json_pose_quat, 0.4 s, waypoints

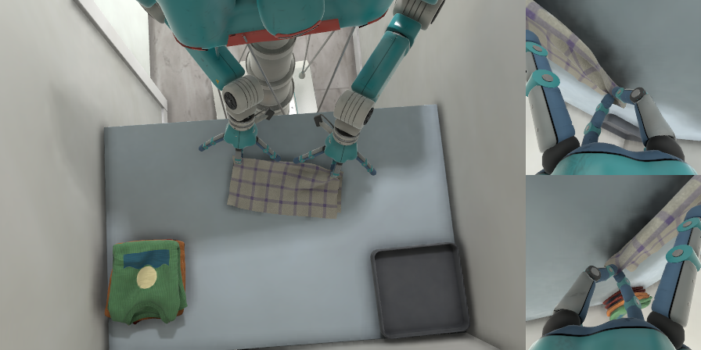R 285 -128 852, 48 -15 -86, 83 -24 50, 0, tips 0 -1 122, 98 0 107, 0 7 124, -98 0 106. L 357 105 853, 48 -15 -86, -82 26 -50, 0, tips 0 6 123, 99 0 106, 0 -7 122, -98 0 107. Base. Camera 482 -100 1932, -13 2 -99, 16 99 0
{"right": {"position": [0.285, -0.128, 0.852], "rotation": [0.212, 0.773, 0.578, 0.151], "gripper": 0.000, "thumb": [0.000, -0.001, 0.122], "index": [0.098, 0.000, 0.107], "middle": [0.000, 0.007, 0.124], "ring": [-0.098, 0.000, 0.106]}, "left": {"position": [0.357, 0.105, 0.853], "rotation": [0.155, -0.569, 0.780, -0.210], "gripper": 0.000, "thumb": [0.000, 0.006, 0.123], "index": [0.099, 0.000, 0.106], "middle": [0.000, -0.007, 0.122], "ring": [-0.098, 0.000, 0.107]}, "base": [0.000, 0.000, 0.000]}

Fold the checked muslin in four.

{"right": {"position": [0.253, -0.119, 0.830], "rotation": [0.201, 0.776, 0.579, 0.147], "thumb": [0.000, 0.029, 0.092], "index": [0.099, 0.000, 0.106], "middle": [0.000, -0.037, 0.074]}, "left": {"position": [0.326, 0.114, 0.831], "rotation": [0.148, -0.571, 0.781, -0.203], "thumb": [0.000, 0.002, 0.121], "middle": [0.000, -0.002, 0.120], "ring": [-0.098, 0.000, 0.106]}}
